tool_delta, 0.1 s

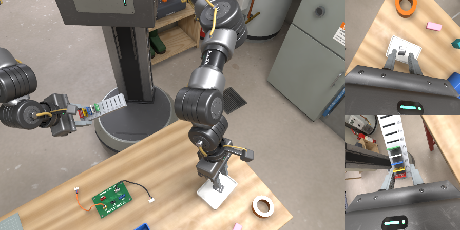R -270 679 465, 44 75 49, 33 37 -87, 39. L 138 719 281, 26 95 -18, -56 0 -83, 32. Camera 790, 0 82 57, 100 0 0

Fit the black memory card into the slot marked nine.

R500500500500500500490 L501500514501502496500
